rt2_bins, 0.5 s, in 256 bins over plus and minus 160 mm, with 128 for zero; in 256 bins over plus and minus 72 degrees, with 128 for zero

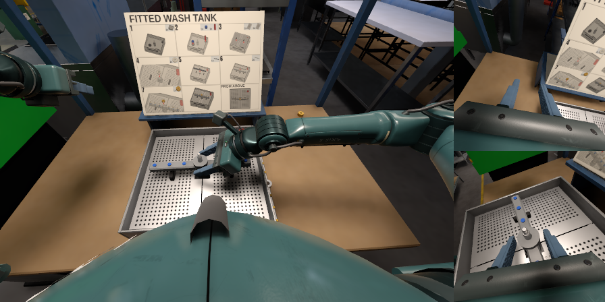R 383 45 156, 14 77 -62, 98 -18 1, 56. L 514 337 309, 78 2 -63, 1 -100 -1, 40. Base. Head -4 50. Camera 106 -5 531, 64 -5 -77, -7 -100 0

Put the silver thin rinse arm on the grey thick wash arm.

0 128 115 152 128 129 126 126 128 128 128 128 128 128 163 128 128 128 128 128
